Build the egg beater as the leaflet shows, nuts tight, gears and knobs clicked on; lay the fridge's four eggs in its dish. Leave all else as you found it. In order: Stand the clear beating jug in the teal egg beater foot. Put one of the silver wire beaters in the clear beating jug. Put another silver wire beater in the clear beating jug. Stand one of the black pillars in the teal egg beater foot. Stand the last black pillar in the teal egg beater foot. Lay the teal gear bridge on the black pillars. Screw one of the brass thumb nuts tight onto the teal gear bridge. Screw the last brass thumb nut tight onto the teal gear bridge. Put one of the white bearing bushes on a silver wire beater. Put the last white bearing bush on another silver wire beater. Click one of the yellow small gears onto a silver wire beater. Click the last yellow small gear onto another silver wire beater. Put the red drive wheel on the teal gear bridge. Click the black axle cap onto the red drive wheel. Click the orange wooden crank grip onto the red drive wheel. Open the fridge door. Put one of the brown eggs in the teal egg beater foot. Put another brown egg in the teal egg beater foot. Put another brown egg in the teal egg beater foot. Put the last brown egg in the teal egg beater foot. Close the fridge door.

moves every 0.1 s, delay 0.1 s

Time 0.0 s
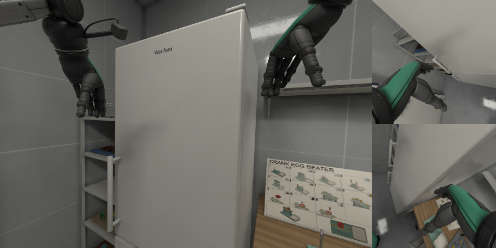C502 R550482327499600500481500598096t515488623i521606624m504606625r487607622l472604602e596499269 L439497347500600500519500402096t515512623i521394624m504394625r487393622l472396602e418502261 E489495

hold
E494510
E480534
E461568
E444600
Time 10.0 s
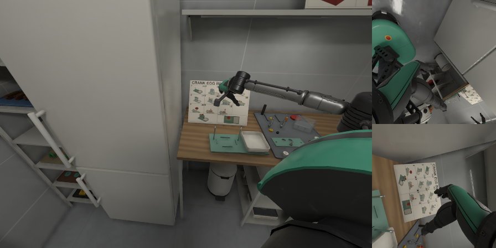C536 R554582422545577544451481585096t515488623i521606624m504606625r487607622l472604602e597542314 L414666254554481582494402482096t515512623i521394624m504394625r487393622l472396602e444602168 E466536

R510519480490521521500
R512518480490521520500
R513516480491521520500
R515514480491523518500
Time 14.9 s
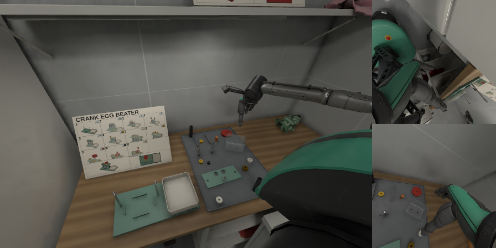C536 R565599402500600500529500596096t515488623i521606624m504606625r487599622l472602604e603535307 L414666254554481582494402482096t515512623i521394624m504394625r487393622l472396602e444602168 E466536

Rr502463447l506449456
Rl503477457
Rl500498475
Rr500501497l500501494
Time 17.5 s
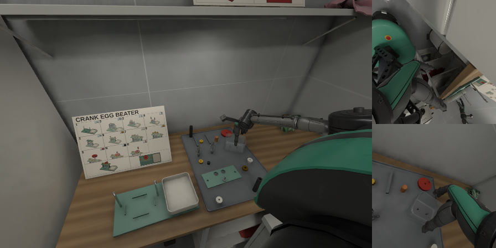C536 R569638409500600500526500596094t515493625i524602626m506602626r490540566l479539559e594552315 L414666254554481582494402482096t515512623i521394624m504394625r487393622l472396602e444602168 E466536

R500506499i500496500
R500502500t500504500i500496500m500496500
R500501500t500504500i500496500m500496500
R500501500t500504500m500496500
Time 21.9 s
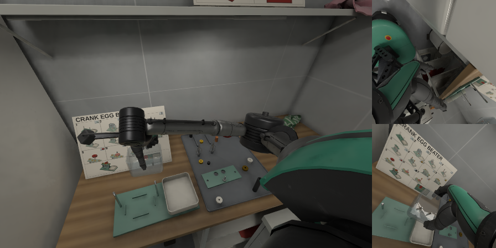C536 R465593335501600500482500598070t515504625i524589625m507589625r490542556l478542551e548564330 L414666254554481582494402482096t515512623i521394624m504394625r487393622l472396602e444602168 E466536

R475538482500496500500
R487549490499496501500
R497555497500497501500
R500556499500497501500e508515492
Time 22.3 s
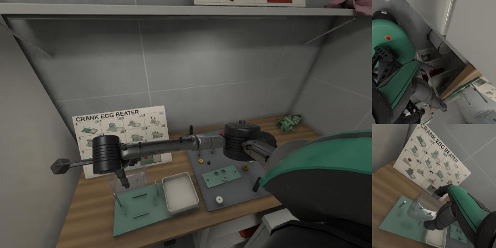C536 R451607326502600500474501597070t515504625i524589625m507589625r490542556l478542551e539570327 L415666254554481582494402482096t515512623i521394624m504394625r487393622l472396602e445602168 E466536

R502552500
R501545500500498500500
R501535500
R500523500
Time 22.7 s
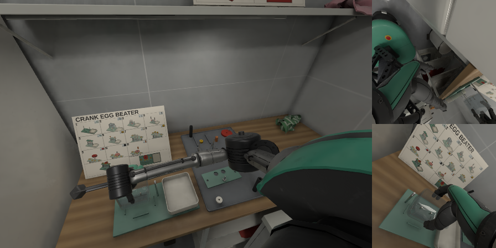C536 R451628325502600500471501596070t515504625i524589625m507589625r490542556l478542551e541577324 L414666253554481582494402482096t515512623i521394624m504394625r487393622l472396602e444602168 E466536

R501511500
hold
hold
hold
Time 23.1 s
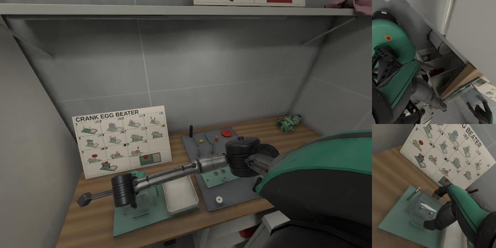C536 R451635325502600500471501596070t515504625i524589625m507589625r490542556l478542551e541579322 L414666254554481582494402482096t515512623i521394624m504394625r487393622l472396602e444602168 E466536

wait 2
R501501499502500500500
R503503497505500500500
R504505495506500499500
R504504495506500499500
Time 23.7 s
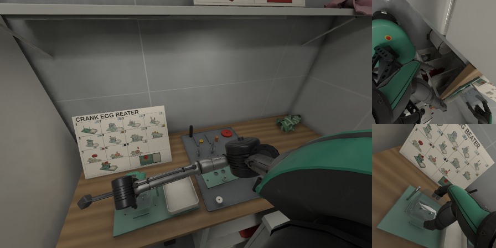C536 R452635325502600502471499596070t515504625i524589625m507589625r490542556l478542551e541579322 L414666254554481582494402482096t515512623i521394624m504394625r487393622l472396602e444602168 E466536

R503505497504500499500
R501505499
R500504499
R498502497
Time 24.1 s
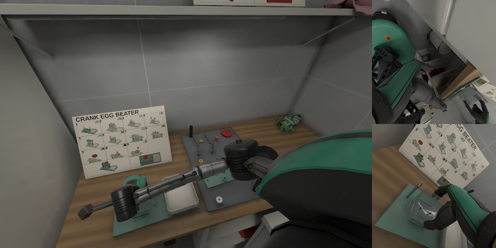C536 R453638324503600509471492595070t515504625i524589625m507589625r490542556l478542551e541580321 L414666254554481582494402482096t515512623i521394624m504394625r487393622l472396602e444602168 E466536

R498500496
R498500496
R500501499498500501500e500497502
R501503503495500501500
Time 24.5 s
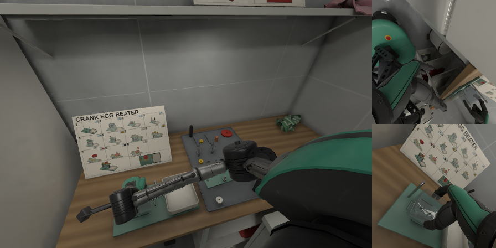C536 R452638323503600509471492595070t515504625i524589625m507589625r490542556l478542551e540581320 L414666254554481582494402482096t515512623i521394624m504394625r487393622l472396602e444602168 E466536

R502504505493500502500
R502505506493500502500t501511500i500495500m499494499
R502503504495500501500t500504500i500498500m500498500
Rt500499500i500501500m500501500
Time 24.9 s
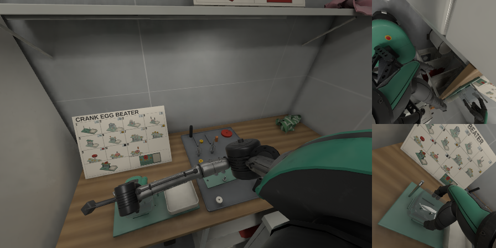C536 R453640324501600501471499596070t515503625i524589625m506589625r490542556l478542551e542580321 L414666253554481582494402482096t515512623i521394624m504394625r487393622l472396602e444602168 E466536

R500499500t500499500i500502500m500502500
Rt500499500i500502500m500502500
Rt500498500i500503500m500503500
Rt500495500i500506500m500506500r500499501l500499501
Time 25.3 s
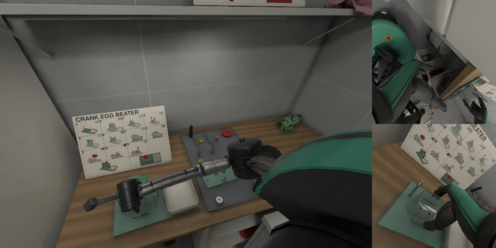C536 R453640325500600499471501596074t515501624i524591625m506591625r490542556l478542551e543580322 L414666254554481582494402482096t515512623i521394624m504394625r487393622l472396602e444602168 E466536

Rt500493500i500508500m500508500r500497503
Rt500495500r500499506l501498505
Rt500498500r500499505l501499504
hold
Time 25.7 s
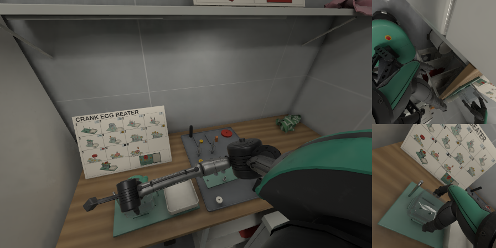C536 R453640325500600499471501596089t515494624i524599625m506599625r490540559l478540553e543580321 L414666254554481582494402482096t515512623i521394624m504394625r487393622l472396602e444602168 E466536

Rr500500502l500500502
Rr500500502
Rr500500502l500500502
Rr500500502l500500502
hold
Rr500500502l500500501
hold
Rl501499501
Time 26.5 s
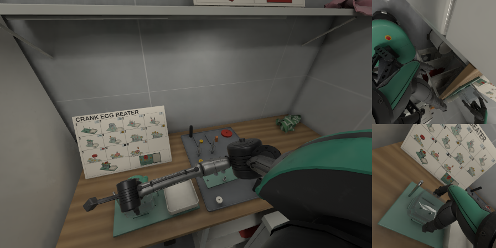C536 R453640325500600499471501596090t515494624i524600625m506600625r490540566l478540559e543580322 L414666254554481582494402482096t515512623i521394624m504394625r487393622l472396602e444602168 E466536

R500498500
R500487500
R500474500
R500464500
R500460501
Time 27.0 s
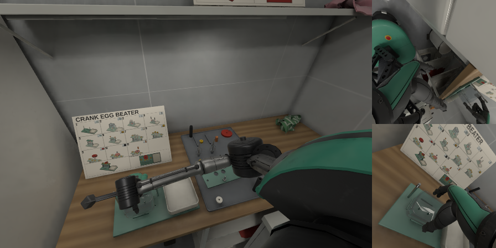C536 R453635324500600499471501596090t515494624i524600625m506600625r491540566l479539560e543579322 L414666254554481582494402482096t515512623i521394624m504394625r487393622l472396602e444602168 E466536

R500462500e499487508
R500468500e498488507
R500481500500500500500e498492504
hold
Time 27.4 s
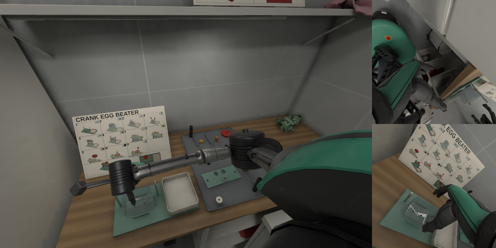C536 R453622325500600499471501596090t515494624i524600625m506600625r491540566l479539560e543574325 L414666254554481582494402482096t515512623i521394624m504394625r487393622l472396602e444602168 E466536

R500500500
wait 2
Rt500499500i499501500m499494500
Rt500497500i496503500m498473493
Rt500495499i493505499m499451472
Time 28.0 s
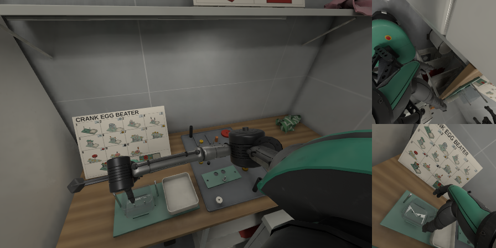C536 R453619325500600499471501596090t515494624i524600625m506598625r491540566l479539560e543573326 L414666254554481582494402482096t515512623i521394624m504394625r487393622l472396602e444602168 E466536

Rt500495499i493504499m501455457
Rm503475460
Rm501493481
Rm500498493
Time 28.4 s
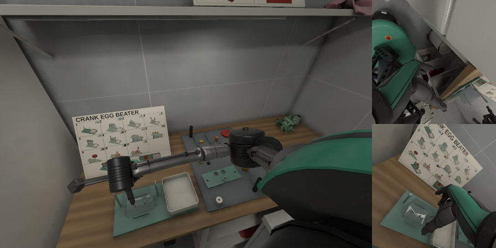C536 R453619325500600499471501596071t515488623i516605624m506545583r491540566l479539560e543573326 L414666254554481582494402482096t515512623i521394624m504394625r487393622l472396602e444602168 E466536

Rm500499496
hold
Rm500500498
R503497503500499500500t500509502i499489502
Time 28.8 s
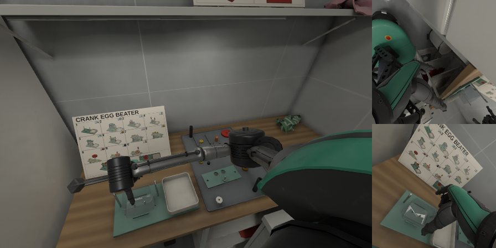C536 R453619325500600499471501596071t515488623i515605624m506543575r491540566l479539560e543573326 L414666254554481582494402482096t515512623i521394624m504394625r487393622l472396602e444602168 E466536

R508490509500496500500t500515501i499484500
R518489519500492501500t501515499i500485496
R529497531501487501500t500510495i500488489
R537505540501484501500t500509489i501489484
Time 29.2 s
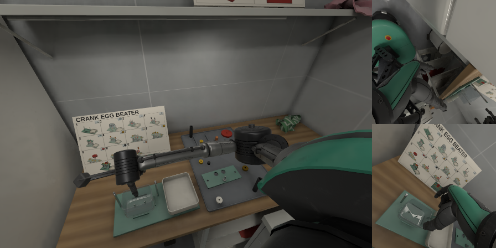C536 R455616327500600499467501594053t515499625i515591625m506543574r491540566l479539560e549571327 L415666254554481582494402482096t515512623i521394624m504394625r487393622l472396602e444602168 E466536

R540507543501483501500t500511485i501489488
R540507543501483502500t501510487i502490493
R539507542501482501500t501512492i501490498e548472490
R539507542501482501500t501510497i501495500
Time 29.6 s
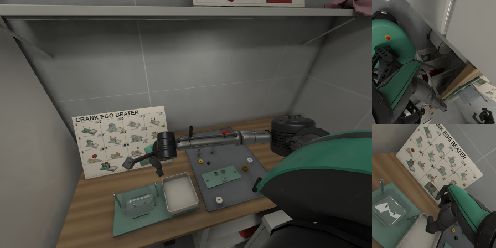C536 R472619345499600500444499583028t516515609i516574608m506543574r491540566l479539560e572562325 L414666254554481582494402482096t515512623i521394624m504394625r487393622l472396602e444602168 E466536

R539506542501482501500t501508499i501495500
R539507542501482502500t500502500i500498500
R539507543501482502500t501507497i502489495m500500498r500501498l500501498
R539507543501483501500t500498500i500498500m500501500r499500500l500501500
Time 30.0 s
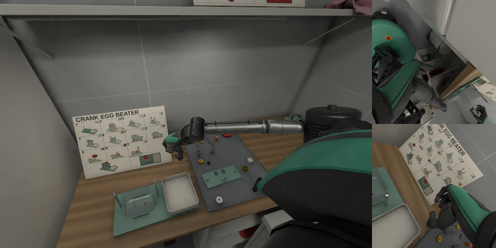C536 R488622363497600501425497566015t517525606i517567608m506543574r491540566l479539560e586553321 L414666254554481582494402482096t515512623i521394624m504394625r487393622l472396602e444602168 E466536

R538506542501483501500t501502500
R537506541501483501500t501507499i501495499m500500499r500500499l500499500
R536506540501484501500t500502501i499502501m500500501r500501500l500499500
R532506535501485501500i499503501m500500501
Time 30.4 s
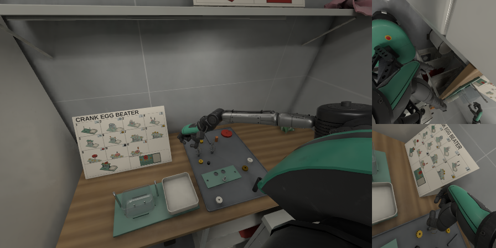C536 R504624381495600502411495546009t518529606i518563607m506544574r490540566l479539559e589550319 L414666254554481582494402482096t515512623i521394624m504394625r487393622l472396602e444602168 E466536

R526505528501487502500m500500501r500500501
R518503519501490501500
R509501509
hold
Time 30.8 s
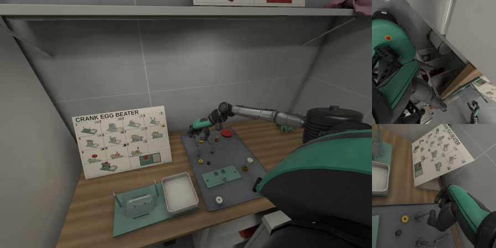C536 R515626393493600502405493529011t517529607i517566608m506544574r490540566l479539559e585554321 L414666253554481582494402482096t515512623i521394624m504394625r487393622l472396602e444602168 E466536

hold
hold
R500500500
hold
